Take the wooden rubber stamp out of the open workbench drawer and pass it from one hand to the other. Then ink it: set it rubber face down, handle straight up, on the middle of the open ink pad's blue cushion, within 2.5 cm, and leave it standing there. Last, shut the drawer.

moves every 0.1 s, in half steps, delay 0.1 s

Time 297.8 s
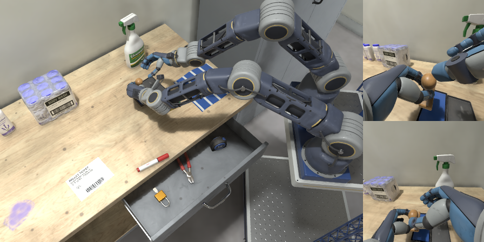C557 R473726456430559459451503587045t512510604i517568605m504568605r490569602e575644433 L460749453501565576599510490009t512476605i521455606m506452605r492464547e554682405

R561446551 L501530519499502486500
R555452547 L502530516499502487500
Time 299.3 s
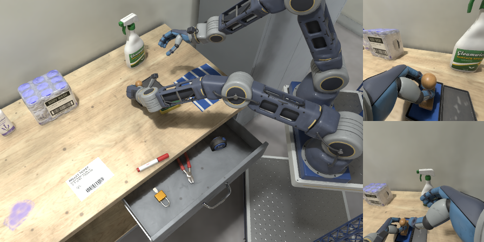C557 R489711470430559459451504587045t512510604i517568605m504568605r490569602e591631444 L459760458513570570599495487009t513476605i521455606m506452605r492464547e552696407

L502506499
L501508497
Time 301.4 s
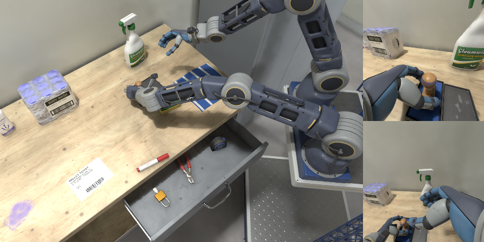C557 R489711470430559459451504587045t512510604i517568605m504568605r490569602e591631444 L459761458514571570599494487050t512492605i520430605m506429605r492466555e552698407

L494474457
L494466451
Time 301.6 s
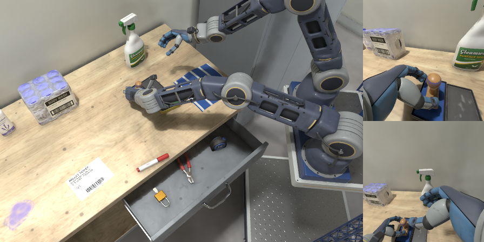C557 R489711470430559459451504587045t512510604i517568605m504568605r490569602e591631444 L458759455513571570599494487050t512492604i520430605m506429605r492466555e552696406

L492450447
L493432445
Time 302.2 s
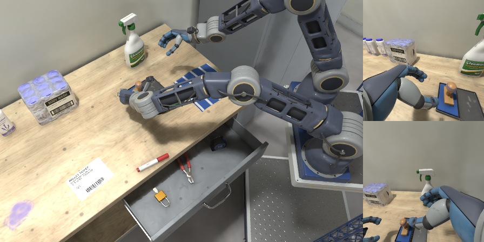C557 R489711470430559459451504587045t512510604i517568605m504568605r490569602e591631444 L458740436513571570599494487050t512492604i520430605m506429605r492466555e552680398

L558512406503496503500e515442468
L562524407503496503500e511454461
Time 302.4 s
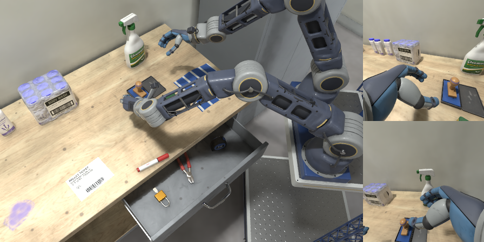C557 R489711470430559459451504587045t512510604i517568605m504568605r490569602e591631444 L463739426511570571599496489050t512492604i520430605m506429605r492466555e555672395

L562528407503496503500e506466461
L562530407503496501500e502476461
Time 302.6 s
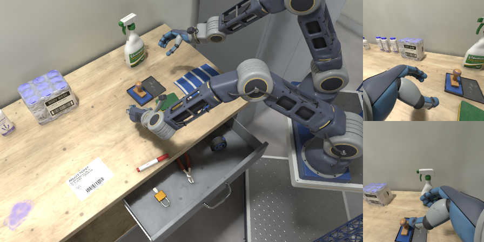C557 R489711470430559459451504587045t512510604i517568605m504568605r490569602e591631444 L469742416508569572600497491050t512492604i520430605m506429605r492466555e556666391

L560530408503496501500e499484460
L560530408503496503500e498490456
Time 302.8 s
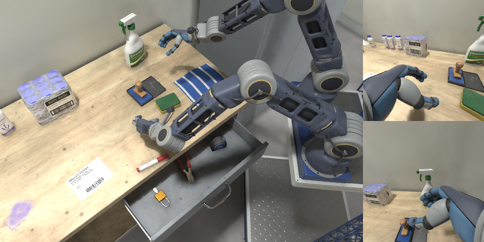C557 R489711470430559459451504587045t512510604i517568605m504568605r490569602e591631445 L475746406507568573600498493050t512492604i520430605m506429605r492466555e557663387

L560530408503496503500e495496455
L562530407505496502500e493502454
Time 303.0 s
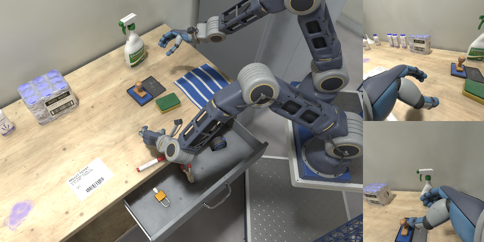C557 R489711470430559459451504587045t512510604i517568605m504568605r490569602e591631444 L482749396505567574600499494050t512492604i520430605m506429605r492466555e557662383

L561530409
L561530409503498501500
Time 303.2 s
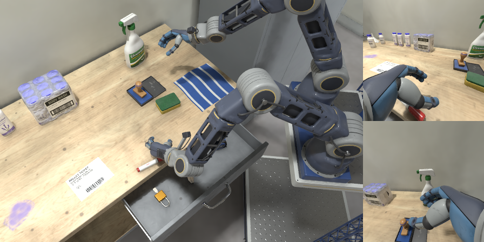C557 R489711470430559459451504587045t512510604i517568605m504568605r490569602e591630444 L488752386503566575600500496050t512492604i520430605m506429605r492466555e556662378

L560530408503496503500
L560530408503496503500
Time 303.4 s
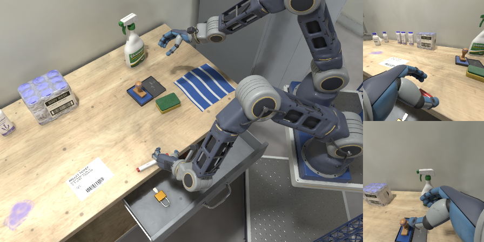C557 R489711470430559459451504587045t512510604i517568605m504568605r490569602e591630444 L494756377502565576600501497050t512492604i520430605m506429605r492466555e555662372

L561530409505496502500
L561530409505496502500
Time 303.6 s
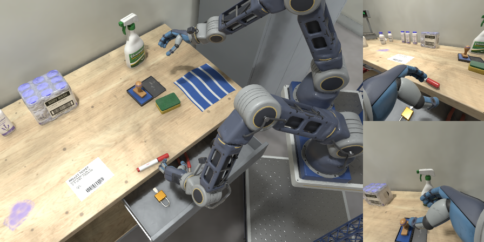C557 R489711470430559459451504587045t512510604i517568605m504568605r490569602e591630444 L500759367500564577600502498050t512492604i520430605m506429605r492466555e555664366

L561530409503496503500e493534438
L561530409503496501500
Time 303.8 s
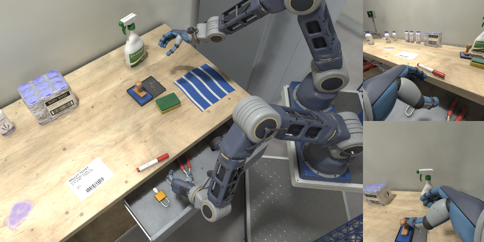C557 R489711470430559459451504587045t512510604i517568605m504568605r490569602e591630444 L507763357498563578600503500050t512492604i520430605m506429605r492466555e554667358

L559530410503496503500
L559530410503496503500
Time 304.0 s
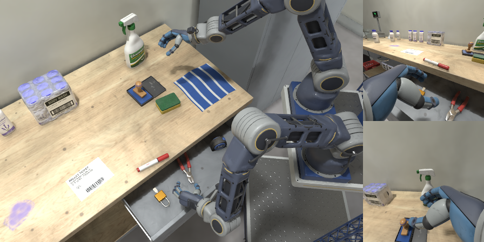C557 R489711470430559459451504587045t512510604i517568605m504568605r490569602e591630444 L513766347496562578600504502050t512492604i520430605m506429605r492466555e553671352

L558534413503496503500
L558542417503496503500
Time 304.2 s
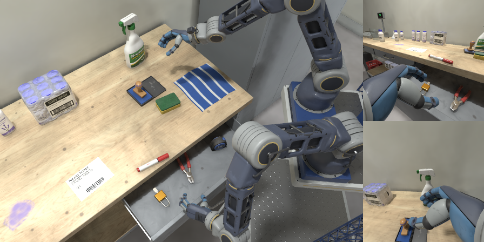C557 R489711470430559459451504587045t512510604i517568605m504568605r490569602e591630444 L519769338494561579600505504050t512492604i520430605m506429605r492466555e554675344

L546560432503496503500e506570438
L531580453e501584452
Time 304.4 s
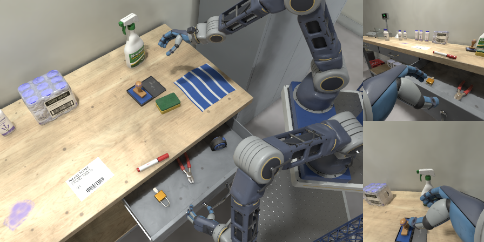C557 R489711470430559459451503587045t512510604i517568605m504568605r490569602e591630445 L525775329492560580600506505050t512492604i520430605m506429605r492466555e555680336

L517596478e498594467
L507602495e498596477
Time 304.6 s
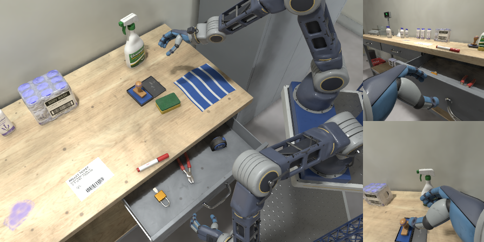C557 R489711470430559459451504587045t512510604i517568605m504568605r490569602e591631445 L527784325491559580600507506050t512492604i520430605m506429605r492466555e555689330

L500592506
L497570510
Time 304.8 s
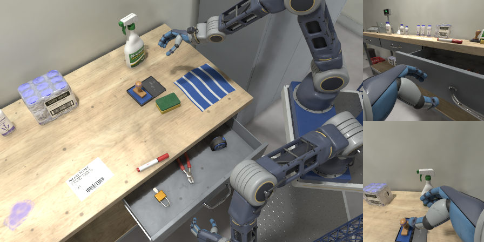C557 R489711470430559459451503587045t512510604i517568605m504568605r490569602e591630444 L528795325492559580600507506050t512492604i520430605m506429605r492466555e555699328

L497544508
L500518504
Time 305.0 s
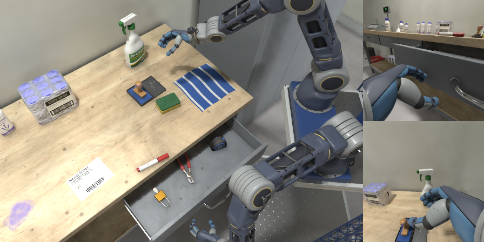C557 R489711470430559459451503587045t512510604i517568605m504568605r490569602e591630444 L527802326491559580600507506050t512492604i520430605m506429605r492466555e555706327

hold
hold
